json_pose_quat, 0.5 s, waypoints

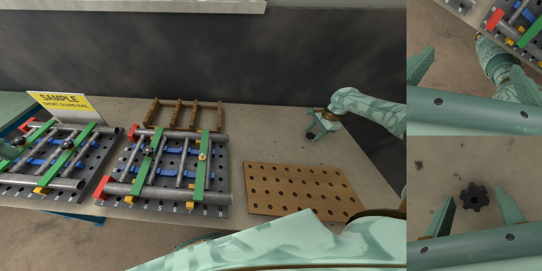R 419 -656 4, 1 0 -100, 96 -26 0, 58. L 348 332 327, 0 -1 -100, 0 -100 1, 110. Base. Head -15 51. Camera 141 -20 523, 61 -16 -77, -26 -97 0
{"right": {"position": [0.419, -0.656, 0.004], "rotation": [0.000, -0.795, -0.607, -0.004], "gripper": 0.058}, "left": {"position": [0.348, 0.332, 0.327], "rotation": [0.003, 1.000, 0.001, -0.002], "gripper": 0.110}, "base": [0.000, 0.000, 0.000], "head": [-0.261, 0.883]}

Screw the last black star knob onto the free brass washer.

{"right": {"position": [0.419, -0.656, -0.005], "rotation": [-0.004, -0.795, -0.606, -0.006], "gripper": 0.018}}
